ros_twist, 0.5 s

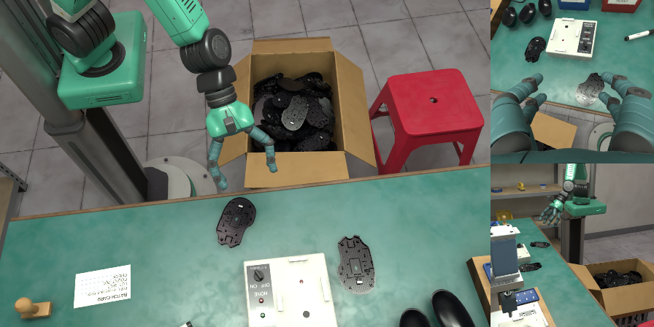R 414 -395 919, 19 -63 -75, -98 -21 -7, 89, tips 18 -52 147, 18 53 147, -18 53 147, -18 -53 147. Camera 443 -806 1641, -4 51 -86, 99 -8 -9

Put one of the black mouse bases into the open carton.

twist: {linear: {x: -0.088, y: -0.111, z: -0.150}, angular: {x: -0.21, y: 0.10, z: -1.01}}
gripper: {position: 0.089}
thumb: {thumb_x: 0.000, thumb_y: 0.000, thumb_z: 0.000}
index: {index_x: 0.000, index_y: 0.000, index_z: 0.000}
middle: {middle_x: 0.000, middle_y: 0.000, middle_z: 0.000}
ring: {ring_x: 0.000, ring_y: 0.000, ring_z: 0.000}
